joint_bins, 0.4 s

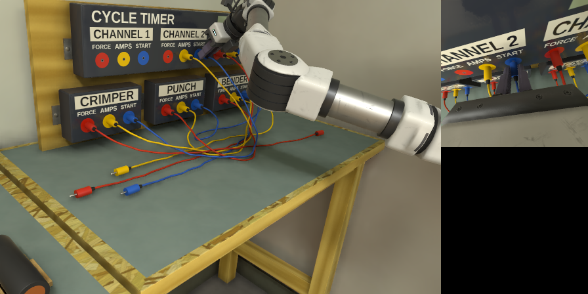R joints -12 98 73 83 122 77 -50, 884 -336 226, 71 -27 -65, -36 -93 -1, 15. Torso joints 627. Base. Camera 474 673 378, 29 -88 -38, -93 -35 9

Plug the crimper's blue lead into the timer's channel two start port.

131 128 129 122 129 126 131 0 128 128 128 128
